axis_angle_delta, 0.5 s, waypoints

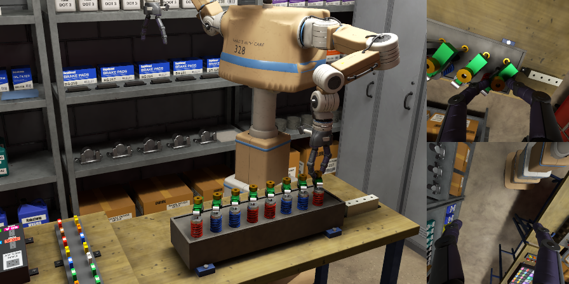R 312 -354 1334, 0 0 -100, 0 100 0, 126, tips 0 -74 146, 0 74 147. L 306 466 993, 0 0 -100, -100 1 0, 31, tips 0 24 146, 0 -23 147. Base. Camera 1452 1135 1582, -66 -66 -35, -71 71 0

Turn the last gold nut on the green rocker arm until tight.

right position: 0.0 0.0 0.0
left position: 0.0 0.0 0.0; rotation: 0.00 -0.01 1.00 11.8; gripper: 2.8; thumb: 0.0 -0.3 0.0; index: 0.0 0.2 0.0
base: 0.0 0.0 0.0
